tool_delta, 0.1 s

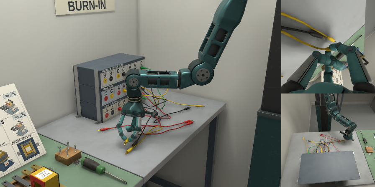R -54 549 1002, -19 84 -51, -28 -55 -79, 19, tips 0 30 106, 11 6 149, -10 6 149. Base. Camera 1441, 0 34 94, 100 1 0

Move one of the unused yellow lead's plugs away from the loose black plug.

R480496499500486523499t500500500i479488484m521488484
